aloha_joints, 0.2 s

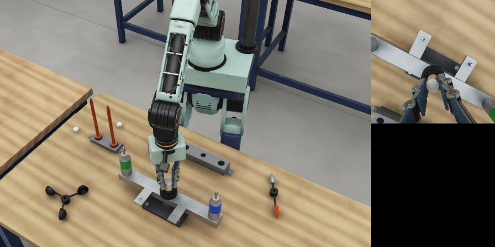R joints -1 37 -1 95 0 47 -27, 557 6 128, 0 0 -100, 46 -89 0, 23. Torso joints 427. Base. Camera 1316 259 1173, -68 -18 -71, -25 97 0
[-0.021, 0.647, -0.012, 1.663, 0.008, 0.828, -0.467, 0.17, 0.427, 0.000, 0.000, 0.000]

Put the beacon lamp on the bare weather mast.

[-0.022, 0.655, -0.010, 1.656, 0.008, 0.833, -0.470, 0.10, 0.427, 0.000, 0.000, 0.000]
